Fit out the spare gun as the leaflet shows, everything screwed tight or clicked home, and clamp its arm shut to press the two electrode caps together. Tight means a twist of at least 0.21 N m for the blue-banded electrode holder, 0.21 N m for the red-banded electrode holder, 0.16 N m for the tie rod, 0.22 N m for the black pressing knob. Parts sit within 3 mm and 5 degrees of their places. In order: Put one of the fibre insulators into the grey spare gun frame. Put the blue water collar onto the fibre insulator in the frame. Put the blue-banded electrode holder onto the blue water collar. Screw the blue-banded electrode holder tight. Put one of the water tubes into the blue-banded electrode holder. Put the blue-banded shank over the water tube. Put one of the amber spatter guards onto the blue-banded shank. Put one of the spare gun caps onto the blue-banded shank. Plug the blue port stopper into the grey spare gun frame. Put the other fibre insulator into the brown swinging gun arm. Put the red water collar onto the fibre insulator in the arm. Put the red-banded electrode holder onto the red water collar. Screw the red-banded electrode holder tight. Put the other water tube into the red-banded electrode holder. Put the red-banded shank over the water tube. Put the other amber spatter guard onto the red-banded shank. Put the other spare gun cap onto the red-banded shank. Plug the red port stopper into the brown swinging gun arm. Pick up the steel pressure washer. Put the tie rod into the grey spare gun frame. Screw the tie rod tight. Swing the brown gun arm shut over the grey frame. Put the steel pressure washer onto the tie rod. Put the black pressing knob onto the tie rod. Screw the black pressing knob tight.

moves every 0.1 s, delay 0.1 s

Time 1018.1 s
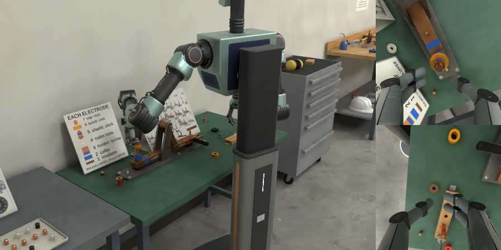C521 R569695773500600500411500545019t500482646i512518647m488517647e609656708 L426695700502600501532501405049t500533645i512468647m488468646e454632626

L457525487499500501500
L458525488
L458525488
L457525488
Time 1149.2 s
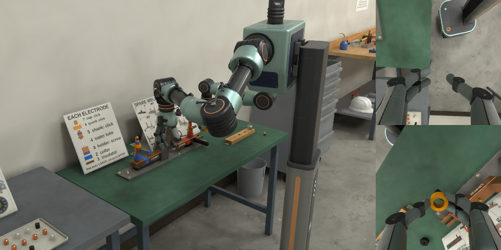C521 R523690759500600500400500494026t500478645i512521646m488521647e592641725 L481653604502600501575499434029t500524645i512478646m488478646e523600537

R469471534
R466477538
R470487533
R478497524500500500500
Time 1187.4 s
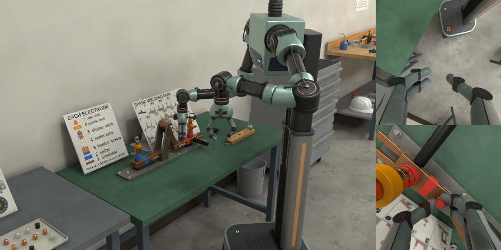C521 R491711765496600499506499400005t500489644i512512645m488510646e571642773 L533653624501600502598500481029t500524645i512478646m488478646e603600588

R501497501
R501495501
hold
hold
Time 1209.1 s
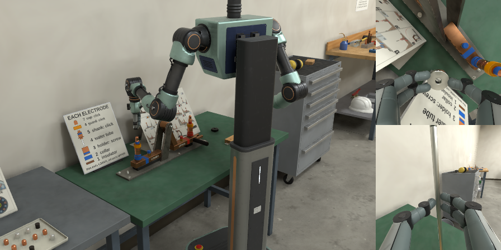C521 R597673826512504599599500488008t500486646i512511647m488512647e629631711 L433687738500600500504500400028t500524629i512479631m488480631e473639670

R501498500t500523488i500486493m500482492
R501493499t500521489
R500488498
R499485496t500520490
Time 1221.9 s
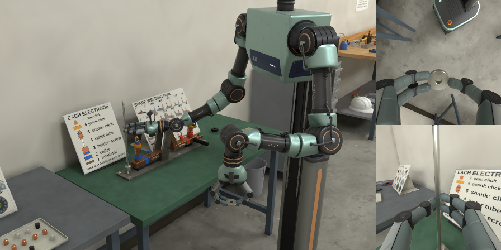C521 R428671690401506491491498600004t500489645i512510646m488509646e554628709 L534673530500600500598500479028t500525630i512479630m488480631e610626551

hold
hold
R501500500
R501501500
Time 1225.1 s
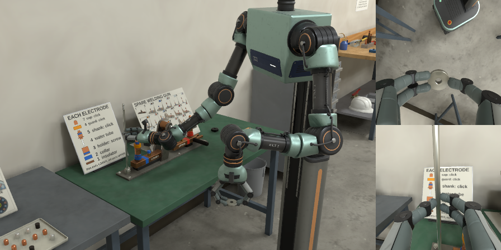C521 R427675689415506552552498585004t500489645i512510646m488509646e537624681 L534673530500600500598500479028t500525630i512479630m488480631e610626551

Rt500506498i500495498m500494498
Rt500499500i500501500m500501500
Rt500498500i500502500m500502500
Rt500497500i500503500m500503500
Rt500496500i500504500m500504500
Rt500490500i500509500m500509500
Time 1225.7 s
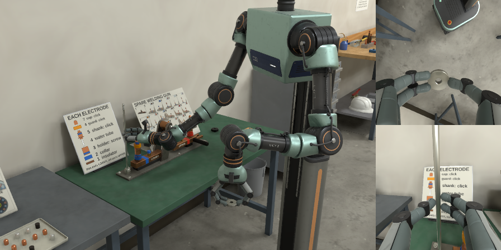C521 R427675689415507552552498585011t500485646i512514646m488513647e537624681 L534673530500600500598500479028t500525630i512479630m488480631e610626551

Rt500492500i500507500
hold
hold
R502499500
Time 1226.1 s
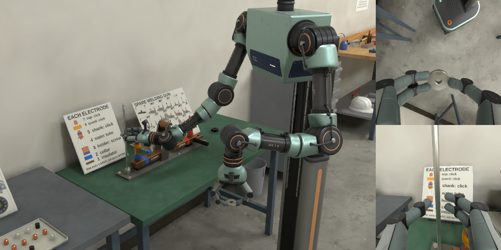C521 R427675689415506552552498585026t500478646i512520646m488520647e538624681 L534673530500600500598500479028t500525630i512479630m488480631e610626551

R512498495
R524495491499501500500
R529488499496506501500
R525479513493511502500
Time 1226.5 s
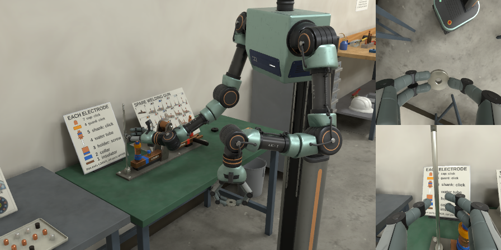C521 R435673687417508555555500584026t500477646i512520646m488521647e547627681 L534673530500600500598500479028t500525630i512479630m488480631e610626551

R515474530489516502500
R504473542487519502500
R498472547485521502500
R497472548483522501500
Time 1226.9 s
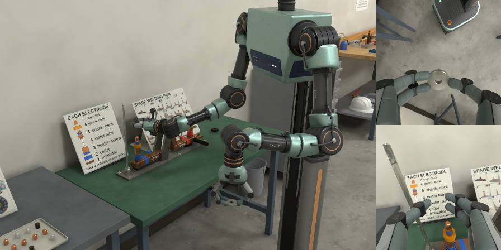C521 R439662703433517572574516565026t500477646i512521646m488521647e550629686 L534673530500600500598500479028t500525630i512479630m488480631e610626551

R499475542481522500500
R500478536480522499500
R499481527479521498500
R498485518478519497500
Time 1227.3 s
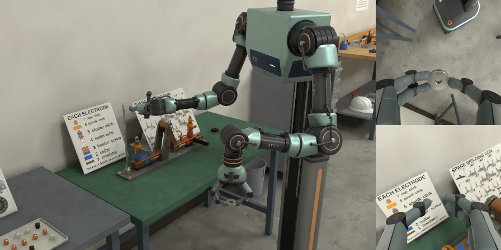C521 R439654719457540581590529533026t500477646i512521646m488521647e540626694 L534673530500600500598500479028t500525630i512479630m488480631e610626551

R496487509477516496500
R495488502477514495500
R494489495477512494500
R493488489477510494500
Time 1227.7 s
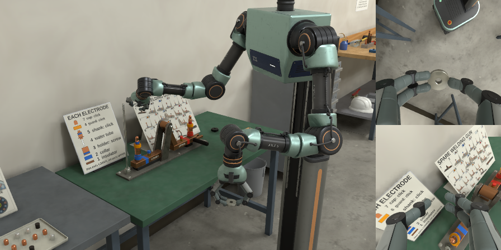C521 R437650720477568570596528504026t500477646i512521646m488521647e527619699 L533673530500600500598500479028t500525630i512479630m488480631e610626551

R492487483476508494500
R490486477475506494500
R489483471474503493500 Li500513494m500513494
R488481467474501493500
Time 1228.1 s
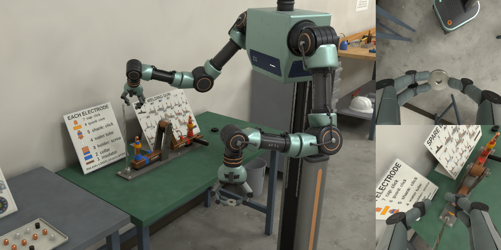C521 R432645710490590543598518487026t500477646i512521646m488521647e514610701 L534673530500600500598500479028t500525630i512479630m488480631e610626551

R487478463474499493500
R487476460474497494500
R489477464477497495500
R493483473483497496500
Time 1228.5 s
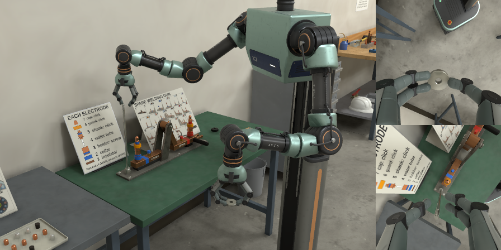C521 R427636693498600509599504486026t500477646i512521646m488521647e504599700 L533673530500600500598500479028t500525630i512479631m488480631e610626551

R497489484490498497500
R500495494
R501499500499500500500
hold
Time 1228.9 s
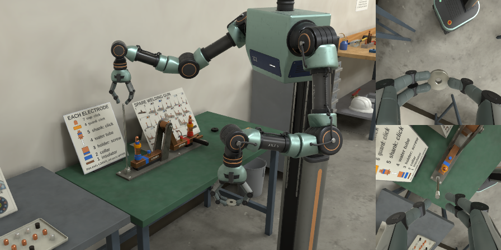C521 R425634689500600500599500487026t500477646i512521646m488521647e502596699 L534673530500600500598500479028t500525630i512479631m488480631e610626551

hold
hold
hold
R502508500500498501500t500504500i500497501m500496500
R502517499500496501500t500504499i500499500m500498500
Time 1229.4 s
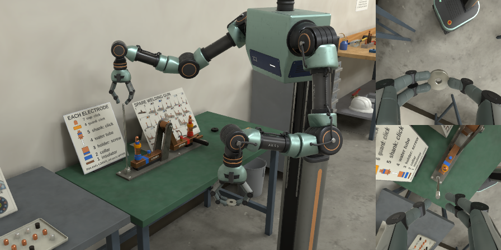C521 R425635689500600500599500488025t500478646i512520646m488520647e502596699 L534673530500600500598500479028t500525630i512479631m488480631e610626551

R502520499500496500500t500511496i500493498m500492498
R501516500t500503499i500498499m500498499
R501509500t500509497i500493498m500493498
Rt500497502i500500501m500501501
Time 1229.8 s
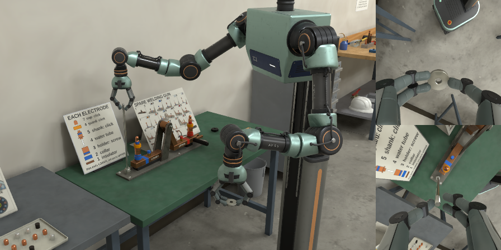C521 R425642688500600500600500492013t500485644i512516645m488515645e503598699 L534673530500600500598500479028t500525630i512479631m488480631e610626551

Rt500503499i500497499m500497499
Rt500495502i500502501m500503501
Rt500501501i500498501m500498501
Rt500501501m500498501
Rt500503501i500497501
Rt500504500i500495500m500495500
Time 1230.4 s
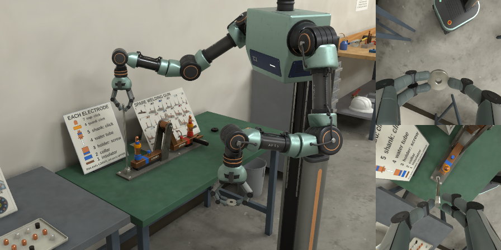C521 R426642688500600500600500492009t500486645i512513647m488513646e504598699 L534673530500600500598500479028t500525630i512479631m488480631e610626551

Rt500504500i500495500m500495500
Rt500505500i500495500
Rt500499500i500495500m500495500
Rt500501500i500499500m500498500
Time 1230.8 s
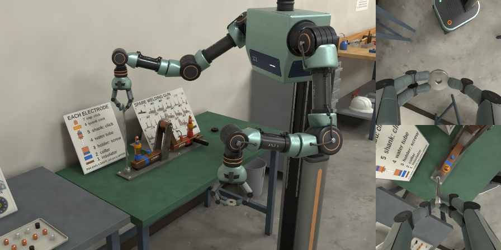C521 R425642688500600500600500492003t500488646i512509647m488507647e504598699 L534673530500600500598500479028t500525630i512479631m488480631e610626551

Rt500512494i500490495m500492496
Rt500523488i500483491m500485492
R501499501500504500500t500523487i500482491
R500498501500524500500i500481490m500489494
R500498501500545500500t500522487i500478489m500490494
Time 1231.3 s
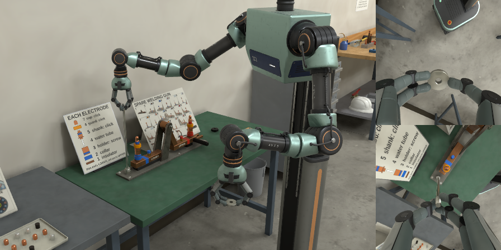C521 R425642688500600500599500486000t500492644i512509647m488499643e503598699 L533673530500600500598500479028t500525630i512479631m488480631e610626551

R500498502500557500500t500523486i500477488m500489494
R500498502500558500500t500526484i500475487m500487493
R500498502500557500500t500527483i500474486m500487492
R501498502500558501500
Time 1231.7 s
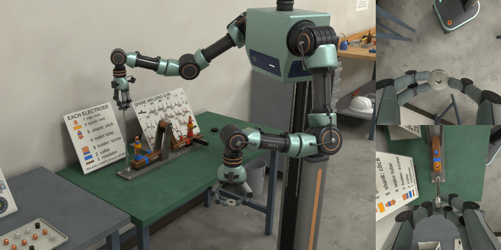C521 R424642689500600500558500419000t500493644i512509646m488497642e502596699 L533673530500600500598500479028t500525630i512479631m488480631e610626551

R502498503500558501500
R502498502500558500500
R503498502500560500500
R503498502500559500500
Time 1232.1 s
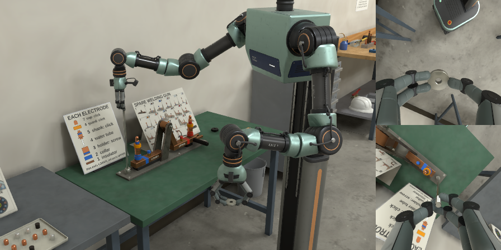C521 R424642691500600500477500403000t500493644i512509646m488497642e502596699 L533673530500600500598500479028t500525630i512479631m488480631e610626551

R504498501500558500500
R504498501500559500500
R504498500500558501500
R504498500500559501500
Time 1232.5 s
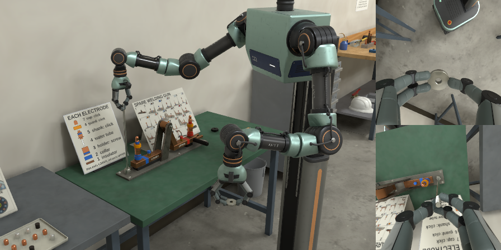C521 R425642692500600500412500453000t500493644i512509646m488497642e503597700 L534673530500600500598500479028t500525630i512479631m488480631e610626551

R504498499500558500500
R504498498499558500500
R503498498500559500500
R503498498500559500500
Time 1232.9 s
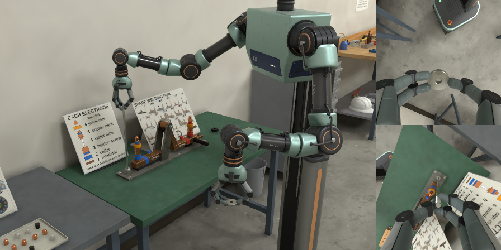C521 R426642692500600500406500535000t500493644i512509646m488497642e504598701 L534673530500600500598500479028t500525630i512479631m488480631e610626551

R502498497500559500500
R502498497500559501500
R501498497500558501500
R501498497500559500500t500526484i500473485m500488493
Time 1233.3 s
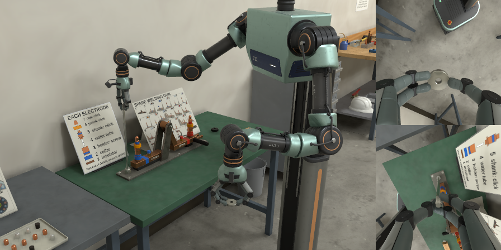C521 R427642691500600500465500594000t500493644i512509647m488497642e505600701 L534673530500600500598500479028t500525630i512479631m488480631e610626551

R500498497500559500500
R499498498500558500500
R499498498500558501500
R499498498500560501500
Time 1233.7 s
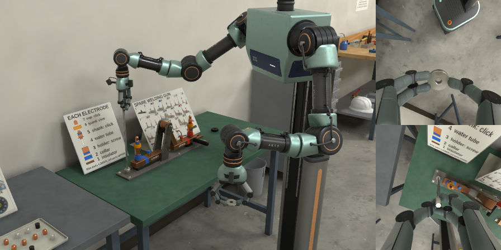C521 R427643689500600500547500588000t500493644i512509647m488497642e505599700 L534673530500600500598500479028t500525630i512479631m488480631e610626551

R499498499500559500500
R499498500499543500500
hold
R502498501500504501500
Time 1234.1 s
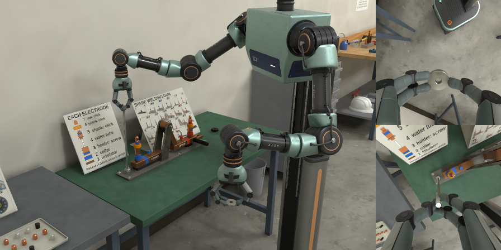C521 R426643688500600500593500538000t500493644i512509647m488497642e504599699 L533673530500600500598500479028t500525630i512479631m488480631e610626551

hold
R502498501500500500500
hold
Rt500523486i500475486m500489493
